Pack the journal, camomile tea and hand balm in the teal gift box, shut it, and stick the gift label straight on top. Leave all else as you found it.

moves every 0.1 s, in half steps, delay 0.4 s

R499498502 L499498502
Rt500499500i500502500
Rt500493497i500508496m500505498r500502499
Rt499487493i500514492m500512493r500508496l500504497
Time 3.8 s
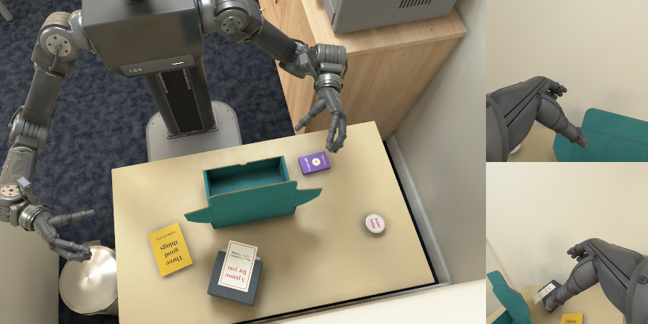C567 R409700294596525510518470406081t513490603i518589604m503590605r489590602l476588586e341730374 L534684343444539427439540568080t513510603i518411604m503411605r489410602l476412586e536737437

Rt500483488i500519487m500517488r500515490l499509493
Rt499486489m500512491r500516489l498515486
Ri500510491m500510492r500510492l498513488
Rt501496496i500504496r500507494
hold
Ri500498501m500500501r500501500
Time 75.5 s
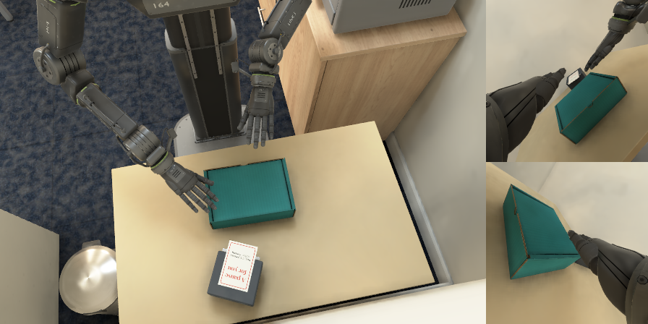C567 R460742332518597486576477439025t547587563i523620582m504629586r486621582l467601574e380685399 L501723369491592462506538592025t547413562i522379581m504371585r486378581l466397572e544674470

L476522349472508505500e511554351
L479514334472510503500e512542335
L483502327471512500500e513526326
L489490329472514498500e512510328
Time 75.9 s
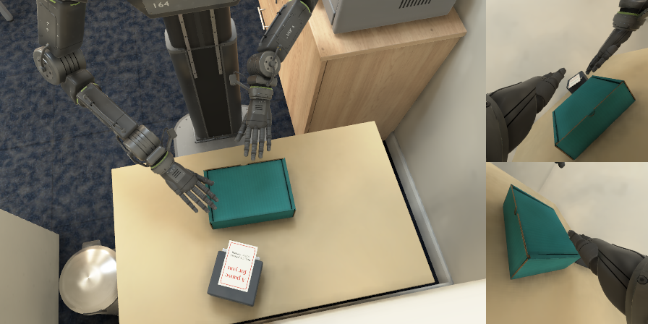C567 R460742332518597486576477439025t547587563i523620582m504629586r486621582l467601574e380685399 L498727359489589456505545589025t547413562i522379581m504371585r486378581l466397572e545680460

L498480337474514495500e513496340
L504472358477512494500e513484359
L510470384483510493500e511480387
L510474417487506494500e509480419
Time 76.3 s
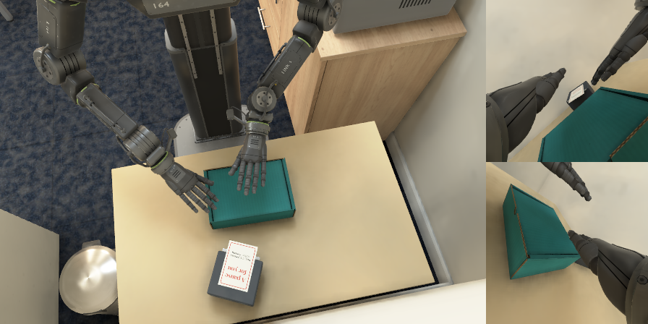C567 R460742331518597486576478439025t547587563i523620582m504629586r486621582l467601574e380685399 L494730333485581444508558581025t547413562i522379581m504371585r486378581l466397572e546688435

L508482452
L505490479
hold
hold
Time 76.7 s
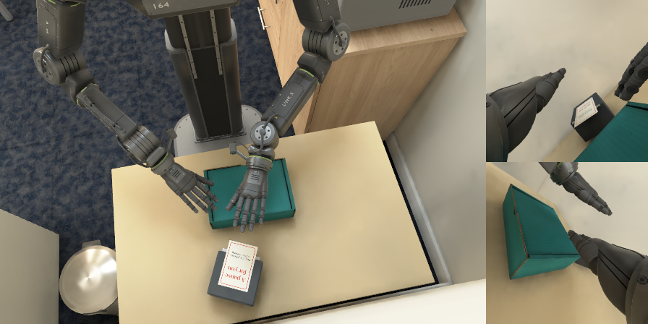C567 R460742331518597486576478439025t547587563i523620582m504629586r486621582l467601574e380685399 L494726309483574435515567572025t547413562i522379581m504371585r486378581l466397572e548687412

hold
hold
Lt508507504i500504505m500502502r500502502
Lt519528517i499512512m501511509r500521515l501507506
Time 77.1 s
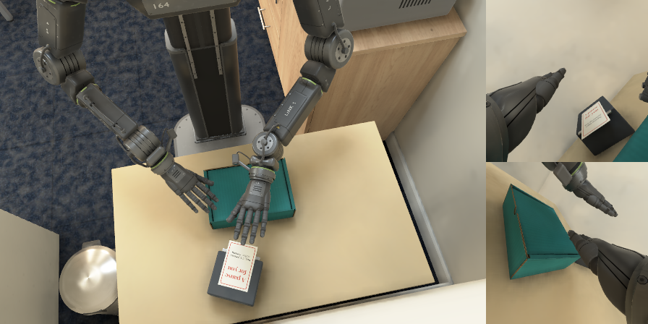C567 R460742331518597486576477439025t547587563i523620582m504629586r486621582l467601574e380685399 L495724302483572433517569570025t547413562i522379581m504371585r486378581l466397572e548685406

Lt512553532i498524519m501522516r503559517l505534516
Lt483572537i498525517m501531516r505581488l513562501
Lt451573526i499516510m501528511r505563460l514560473
Lt454549510i499510505m501517504r503529459l505535465
Lt471526499r501505479l505508477
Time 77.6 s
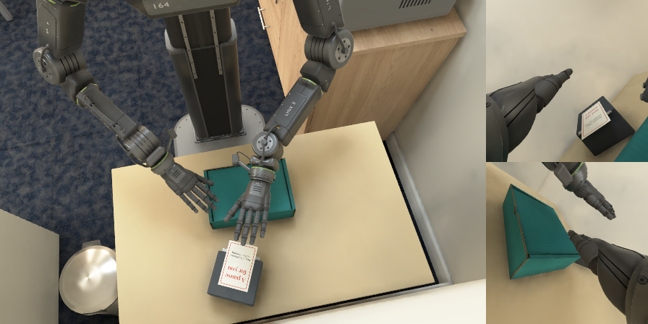C567 R460742331518597486576478439025t547587563i523620582m504629586r486621582l467601574e380685399 L495724302483572433517569570032t561428572i522387589m504378592r486391592l467402576e548685406

Lr500500493l503500492
L499500502t495498500i500504501m500503500l501500497
L498512499t498490501i500509501m500509500r500500499l501500498
L498524496t499489501i500513501m500513500
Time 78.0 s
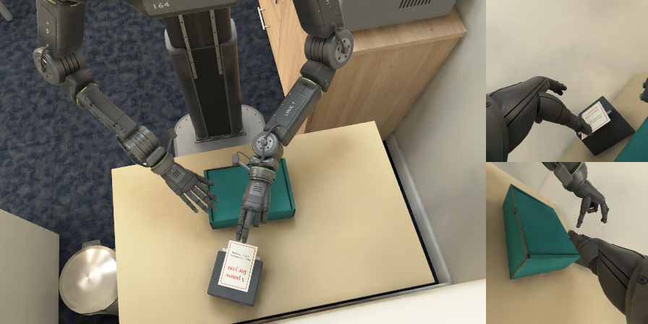C567 R460742331518597486576478439025t547587563i523620582m504629586r486621582l467601574e380685399 L495724302483572433517569570080t520505605i520408603m505409605r491466559l480468555e548685406

L498534492t500488500i500513500m500513500
L498536489t500489500i500512500m500512500
L496536488t500489500i500512500m500512500
L494536487t500487500i500512500m500512500
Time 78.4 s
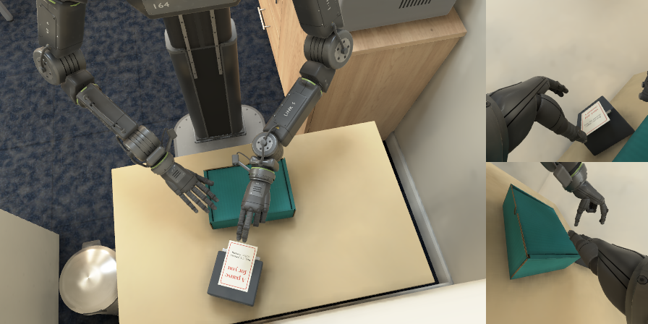C567 R460742331518597486576477439025t547587563i523620582m504629586r486621582l467601574e380685399 L495725302483572433517569570073t513503605i520417605m505416605r491466556l482467550e548685406

L497536483t500489500i500512500m500512500
L496534481t500490500i500512500m500512500
L495532479t500490500i500505500m500507500
L495526479t500496500i500505500m500505500
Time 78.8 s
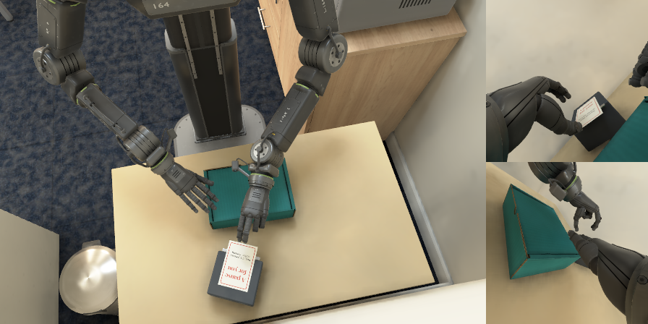C567 R460742331518597486576478439025t547587563i523620582m504629586r486621582l467601574e380685399 L495731300483572433517569570044t513489605i520433605m505432605r492466556l482467550e545686403

L493520481500502500500t500498500i500501500m500501500
L497516483t500496498i500505499m500503499r500500499
L496512485t500498500i500501500m500502500r500500499
L497512486t500495499i500502500m500502500
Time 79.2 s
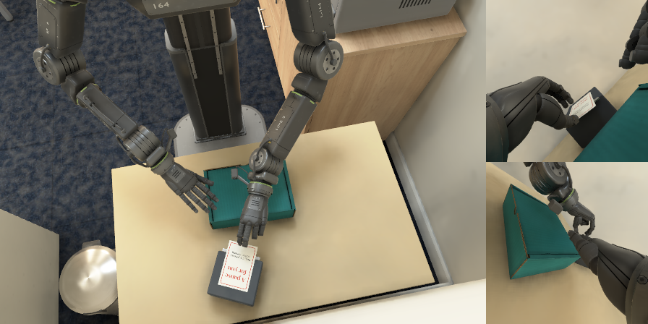C567 R460742331518597486576478439025t547587563i523620582m504629586r486621582l467601574e380685399 L494737297483572433517569570019t513477605i520445605m505445605r492466556l482467550e541685398

Lt501491498i500502499m500502499r500500498l500500498
Lt500499500i500499500m500500501r500500501l501500500
Lm500499501r500500501
L501498503t499502501i500501501m500501501l500500501
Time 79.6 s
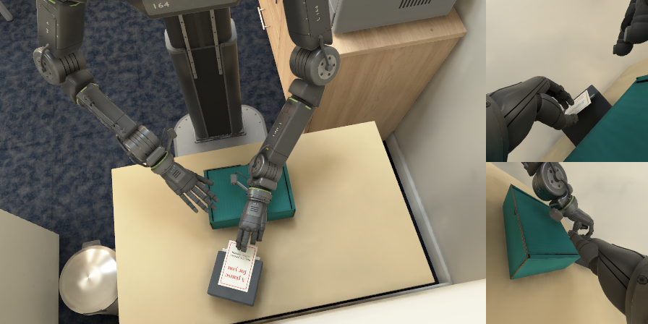C567 R460742332518597486576477439025t547587563i523620582m504629586r486621582l467601574e380685399 L493740294483572433518569570015t513476605i520448605m505447605r492466555l482467550e538684393

Lt500497500i500504500m500506499
Lt500496500i500505500m500506500
Lt500496500i500506500m500505500
Lt500496500i500505500m500505500
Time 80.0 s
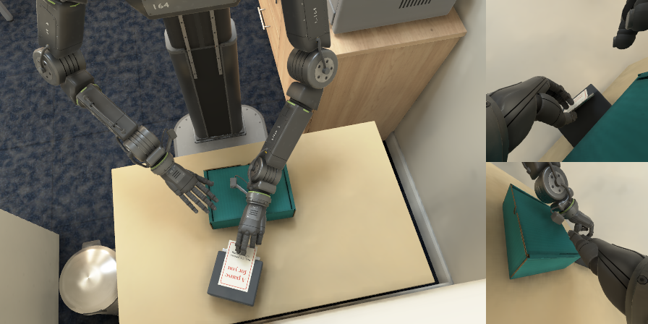C567 R460742331518597486576477439025t547587563i523620582m504629586r486621582l467601574e380685399 L493741292483572433518569570012t513472604i520447605m505447606r492466555l482467550e537684391

Lt500501500i500506500m500501500
Lt500495498i499502498m500503498
Lt501489496i499504498m499505497r500500498l501500498
Lt501483494i498506497m499507496
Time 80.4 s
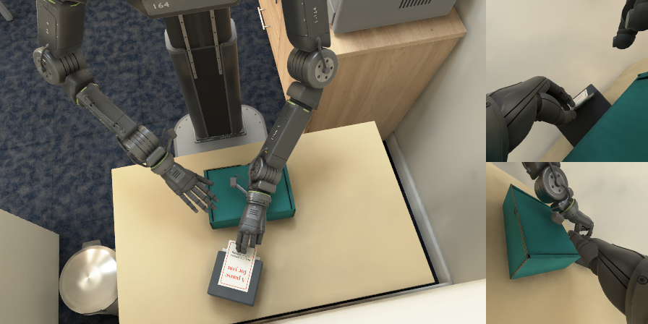C567 R460742331518597486576477439025t547587563i523620582m504629586r486621582l467601574e380685399 L493741293483572433518569570004t513470605i520453606m506453606r492466555l482467550e537684391

Lt501486495i498507497r500500497
Lt502490496m499509496l501500498
Li498508496r500500498
Lr500500498l500500498
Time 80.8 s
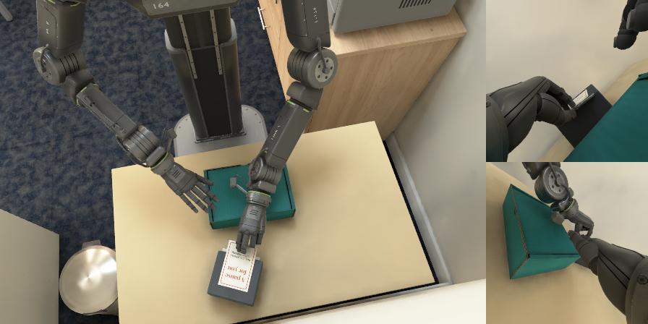C567 R460742331518597486576477439025t547587563i523620582m504629586r486621582l467601574e380685399 L493740292483572433518569570001t513467604i520454605m505454605r492466554l482467549e537684391

Lr500500498l500500498
hold
L502492501i499507498r500500498l500499498
L502474501
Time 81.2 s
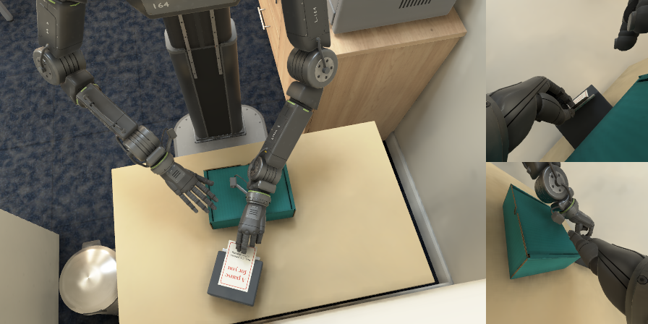C567 R460742331518597486576477439025t547587563i523620582m504629586r486621582l467601574e380685399 L493740292483572433518570570000t512466603i519455605m505454605r492466552l483467547e537683391

L502454504
L501440506i499507497r500499498l500499499
L502428508
L502418511
L500412524497496501500
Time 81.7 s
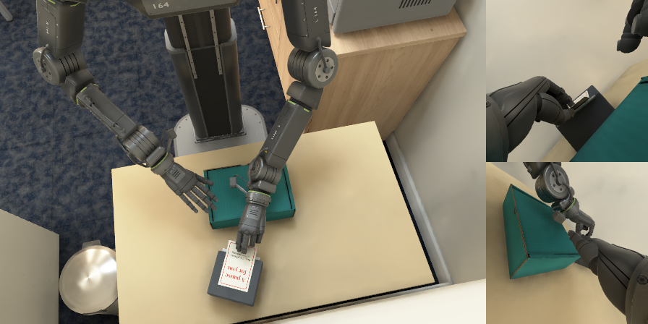C567 R460742331518597486576477439025t547587563i523620582m504629586r486621582l467601574e380685399 L493739292483572433518569570000t513466603i519455605m504455605r492467549l482466544e537684391

L502412547494488501500
L506422574491480499500t500490497m500505498r500499499l500499499e538506566
L506440598490474501500e527510581
L506462613488470499500
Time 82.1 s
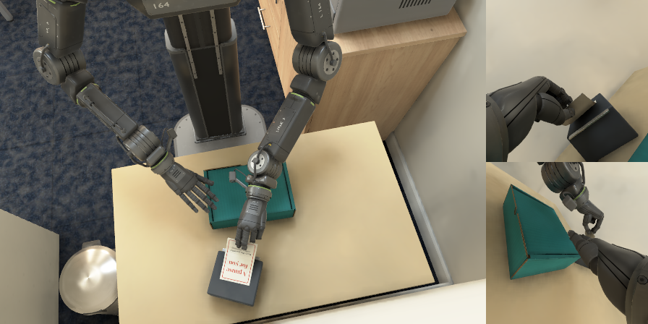C567 R460742332518597486576477439025t547587563i523620582m504629586r486621582l467601574e380685399 L493729293483572433518569570000t513465603i520456605m504457604r492466548l482466543e541686398

L506482620488468499500
L508498621488468499500
L508512621487468501500
L507522611487470501500
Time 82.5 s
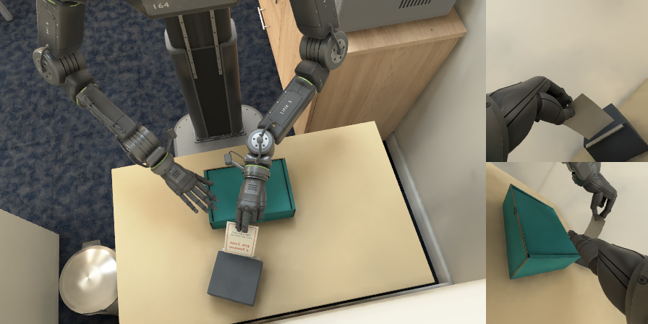C567 R460742331518597486576477439025t547587563i523620582m504629586r486621582l467601574e380685399 L494716302489570430512571569000t513465603i520456605m504457605r492465547l482465543e546687408

L505528597487472501500
L503524572490478501500
L500516543
hold
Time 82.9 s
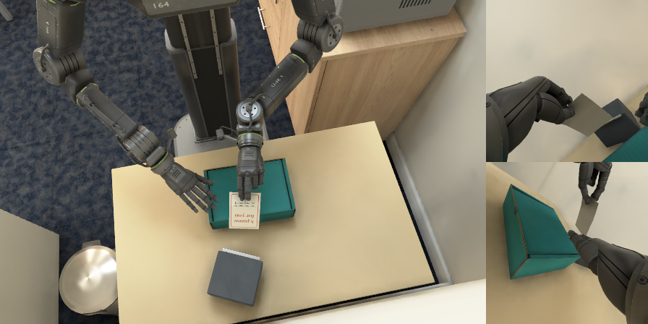C567 R460742331518597486576477439025t547587563i523620582m504629586r486621582l467601574e380685399 L495715321501566425500575566000t513465603i520456605m504456605r492465547l482465542e545689425

hold
hold
L501500503
L501502503t499491496m500506496r499499500
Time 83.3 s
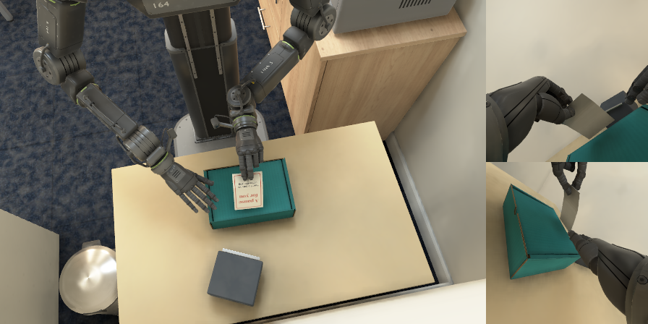C567 R460742331518597486576477439025t547587563i523620582m504629586r486621582l467601574e380685398 L497718334511562422491579561000t513465603i520456605m504456605r492465547l482465542e541690434

L499508504501498496500
L498518506500496493500
L497526508501496491500
L496532509
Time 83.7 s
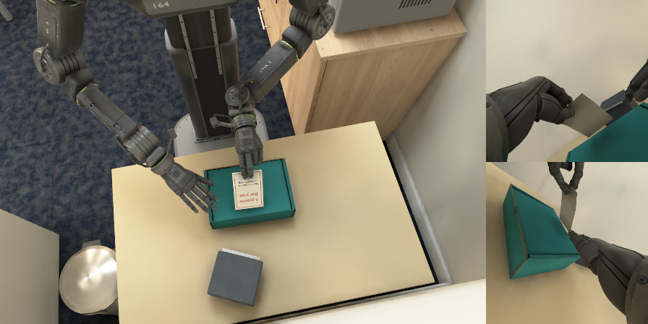C567 R460742331518597486576478439025t547587563i523620582m504629586r486621582l467601574e380685398 L496719334512562422491579561000t513465603i520456605m504456605r492465547l482465542e541690435

L497534515501498496500
R503500502 L497536522
R524506507 L497538527
R548512511 L497538527
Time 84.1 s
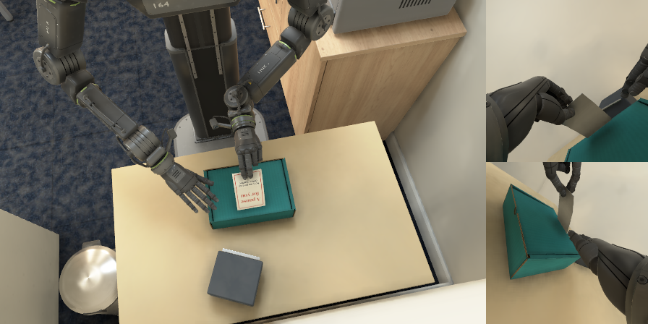C567 R460742331518597486576478439025t547587563i523620582m504629586r486621582l467601574e380685399 L496721335515561422492579561000t513465603i520456605m505457604r491464547l481464542e540690434

R568516514 L496540524
R577518515 L497540522
R579518515500502500500 L498542521m500505497
R575518514 L498540518
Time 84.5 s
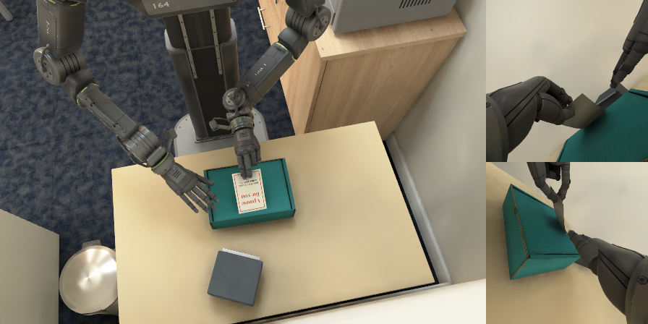C567 R461742332518597486576478439025t547587563i523620582m504629586r486621582l467601574e381685399 L496727337516561423493579561000t513465603i520456605m505457604r491464547l481464542e538691434

R553512511 L499530512
R529506507
hold
hold
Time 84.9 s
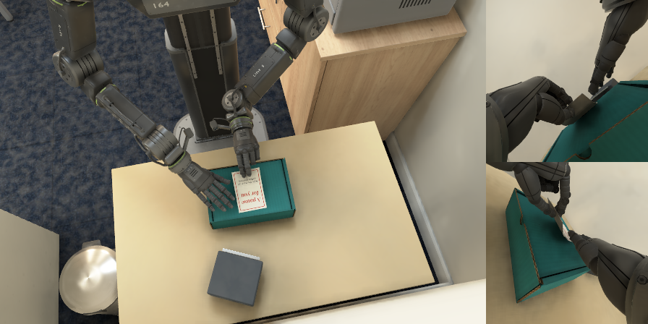C567 R472745334518597486576478438025t547587563i523620582m504629586r486621582l467601574e392690400 L495734341516561423493579561000t513465603i520456605m505457604r491464547l481464542e537691434

hold
R501508503
R501516503
R501522503
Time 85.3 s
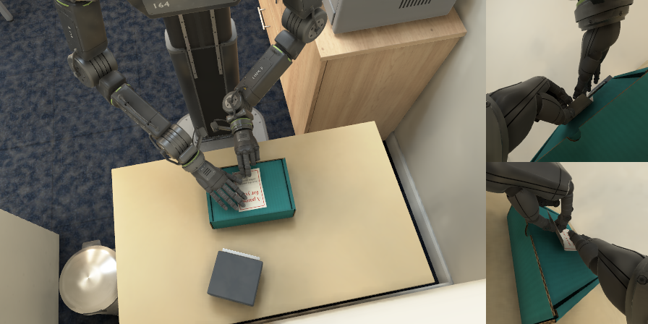C567 R479747335517597486575478438025t547587563i523620582m504629586r486621582l467601574e398692401 L495737342516561423493579561000t513465603i520456605m505457604r491464547l481464542e536691434

R501524503
R501526503
R501524503 Lt499493497i499505498m500503498
R501520503r500499501 Lt500498499i500502499m500501499
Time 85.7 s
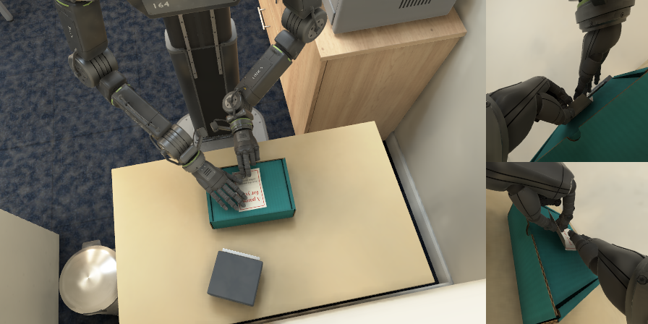C567 R479748335518597486575478438025t547587563i523620582m504629586r486621582l467601574e398692401 L495737342516561423493579561000t513465603i520456605m505457604r491464547l481464542e536691434

Rr500499501 Lt500501500i500499500m500499500
Lt500501500i500498500m500499500
Rr499499502 L500500500t500502500i500498500m500498500
Ri500497503m500496505r500497504 Lt500502500i500497500m500497500
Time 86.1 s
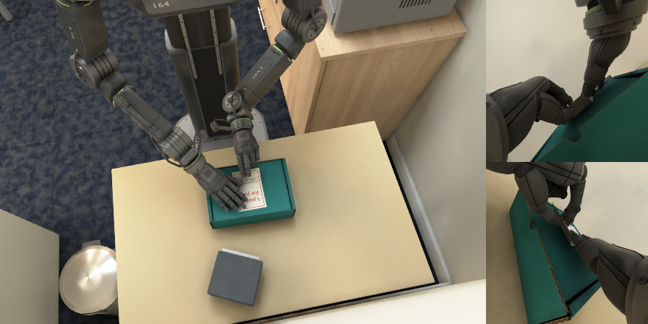C567 R479751335518597485575477438026t547587563i523621580m504631583r486622581l467601574e399692401 L495737342516561423493579561000t513465603i520456605m505456604r491464547l481464542e536691434

R501508503504500505500i500497504r500498503l499502497 Lt500506500i500494500m500493500r500501501l500501501
Ri500496504m500495506r500496505 Lt500508501i500494501m500494501l501502502
Rm500495507l499502497 Lt500508501m500495501r500502505l500501503
Ri500496505m500494507l499502497 Lt500507501i500497501r500501504l501502503
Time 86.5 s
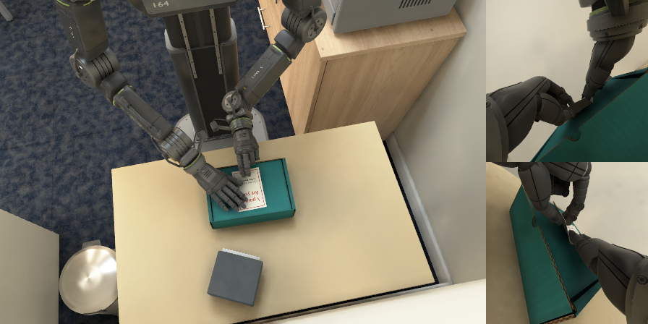C567 R479752335519597484575475438028t547587563i523622579m504632581r485624579l467602573e399692401 L495737342516561423493579561000t513467603i520455605m505455604r491464547l481464542e536691434

Ri500497504m500493508r500495505l500502497 Ll500501504
Ri500496505m500492509l500502498 Li500499500r500500502l500500503
Rm501492509 L501500503t500502500l500500503
R499510502i500495505m501491509r500495505l500502498 L498498518t500501500r500500502
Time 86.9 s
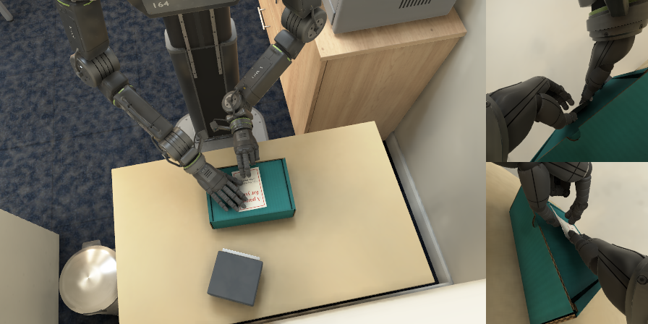C567 R479752335519597483574474438027t547587563i522622579m503632582r485624580l467602573e400692402 L495737342516561423493579561013t513474604i520448605m505448605r491465549l482466544e536691434

Rm501491510l500501498 L497498534t500504500i500496500m500496500
Rr501495506 L497494544500504500500t500508500i500491500m500490500r500500502l501500501
L504490544501510498500t500512500i500486500m500486500
Ri500496505m501490510l500501499 L523474534500518500500t500517500i500483500m500483500
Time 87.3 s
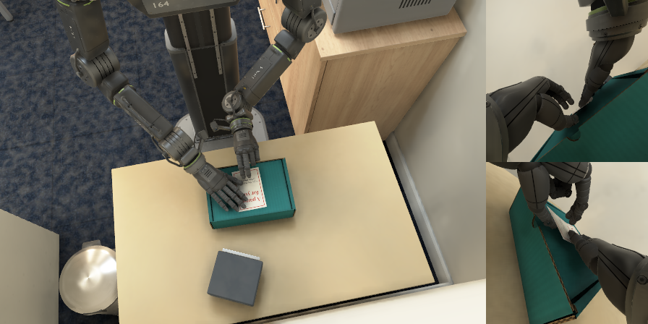C567 R479752335520597483574474438026t547587563i522621580m503631583r485622581l466603572e400692402 L495737342516561423493579561018t513478605i520447606m505447605r491466552l481467548e536691434

L543458522500528500500t500523499i500482500m500483500r500500501
Rm501490510 L567436504500534500500t500520499i500482500m500482500
R499508502m501490510l499501498 L585418492500536500500t500514498i500486499m500483500
R499492502i501496504 L598408484500536500500i500491498
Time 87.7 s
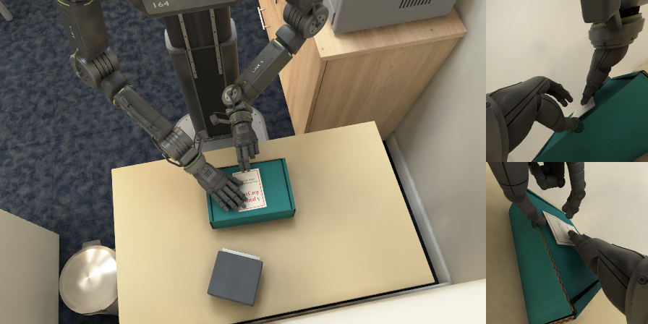C567 R479752335520597483574474439026t547587563i522620581m503631584r485622581l467603572e399692401 L495737348515561423494579561033t513484604i520438606m505438605r491466555l482467550e538690438

R501474510i501497503m501490511 L604404481498536499500
R512472544i501497503m501490510l500501499 L608410483498534499500t500501500
R521482577i500499500l500501499 L604418488498532499500i500496499
R520510574i500502497m501496503r500503497 L593434495499528502500
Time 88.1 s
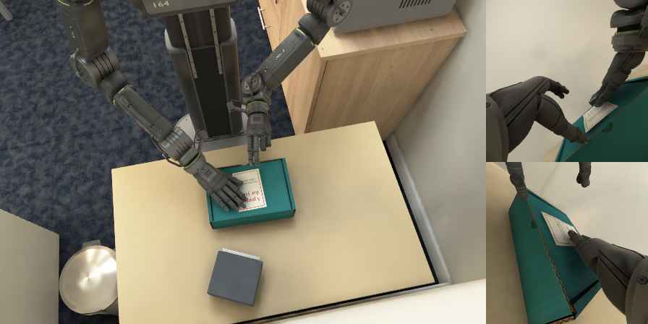C567 R479752335520596483574474439025t547587563i522620582m504630584r485622582l467604571e399692401 L503728350502562421505578562080t513509604i520415606m505416606r491466555l482467550e555683440

R511534548i499503496r500504496l500501498 L578452502499524502500
R503536521i499503498m501499501 L552472501500516500500
R499524509m502497503r500502498
R498496503i500501500m504495505l500501499
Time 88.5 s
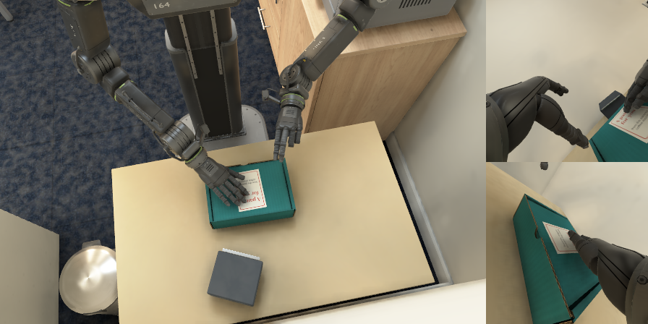C567 R481748340518597485575476438020t547587563i523617585m504622593r486617587l466604571e400692406 L520714347487562422517578560080t513511603i520414605m505410605r491466555l482467550e577666438

R500474507i500501499r500500499l500501499
R499472538i500501498m505494507
R499482567m504495505l500501498
R497512565502500501500m501501499r500501499
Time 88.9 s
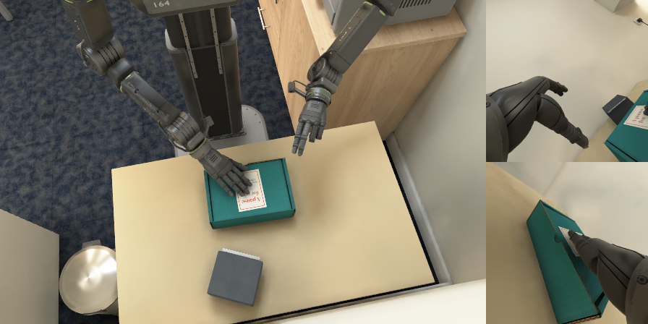C567 R482751346519597484574475438025t547587563i522621581m501629585r485622581l467603572e402692411 L530708348478562424523578558080t513511603i520412605m505410605r491466555l482467550e586653436

R497534544i501501498m498505495r500502498
R498536518i501501498l500501499
Rm499502497r500502498
Ri500501499m500499500
